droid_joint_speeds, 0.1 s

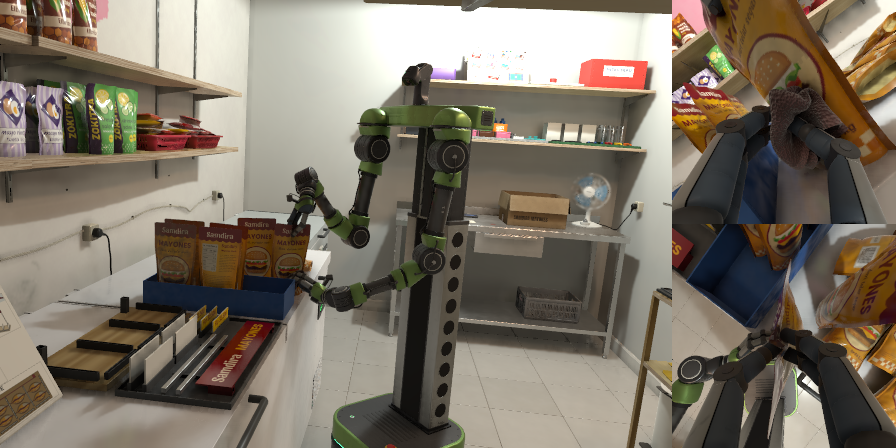R joints 6 3 139 48 -114 104, 469 -178 1090, 42 1 -91, 3 -100 0, 0, tips 0 -9 147, 12 4 148, -12 4 146. L joints -24 0 70 90 -59 -66, 472 -139 917, 50 -80 33, -46 -57 -68, 0, tips 0 11 145, 12 -7 147, -12 -6 147. Torso joints 680. Base. Camera 1458 1575 1477, -55 -82 -17, -83 55 6

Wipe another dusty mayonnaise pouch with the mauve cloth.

[0.00, 0.00, 0.01, 0.00, 0.00, 0.00, 1.00, 0.000, 0.000, 0.000, 0.000, 0.000, 0.000, 0.000, 0.000, 0.000, -0.12, -0.26, 1.03, -0.39, 0.11, 0.90, 1.00, 0.000, 0.000, 0.000, 0.000, 0.000, 0.000, 0.000, 0.000, 0.000, 0.000, 0.000, 0.000, 0.00]
